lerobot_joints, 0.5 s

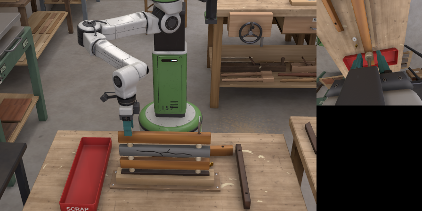R joints 61 93 -98 111 90 -81 -41, 832 -127 1004, 0 0 -100, 100 0 0, 43. Torso joints 460. Base. Camera 2206 86 1967, -85 -6 -53, -6 100 -2
{"j1.pos": 61.2, "j2.pos": 93.2, "j3.pos": -97.8, "j4.pos": 110.6, "j5.pos": 90.4, "j6.pos": -81.3, "j7.pos": -40.7, "grip.pos": 46, "t1.pos": 460.0, "forward.pos": 0.0, "left.pos": 0.0, "turn_left.pos": 0.0}

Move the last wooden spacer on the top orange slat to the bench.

{"j1.pos": 61.2, "j2.pos": 93.2, "j3.pos": -97.9, "j4.pos": 110.6, "j5.pos": 90.3, "j6.pos": -81.3, "j7.pos": -40.7, "grip.pos": 5, "t1.pos": 459.9, "forward.pos": 0.1, "left.pos": -0.2, "turn_left.pos": 0.0}
